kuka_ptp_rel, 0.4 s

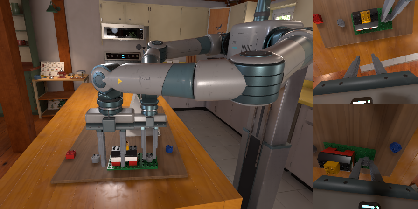R joints 85 -4 -112 75 -88 53 -4, 593 185 1000, 3 24 -97, -99 11 0, 30. L joints 79 38 -84 72 82 -86 -63, 726 315 1080, 0 0 -100, -99 12 0, 45. Torso joints 916. Base. Camera 702 809 1430, -20 -93 -32, -98 20 3

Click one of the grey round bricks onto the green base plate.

R: PTP_REL {A1 0.28, A2 0.27, A3 0.11, A4 0.60, A5 -0.05, A6 -0.04, A7 0.32}
R: GRIP(46.0)
L: PTP_REL {A1 0.07, A2 -1.25, A3 0.01, A4 -0.70, A5 -0.16, A6 -0.09, A7 0.54}
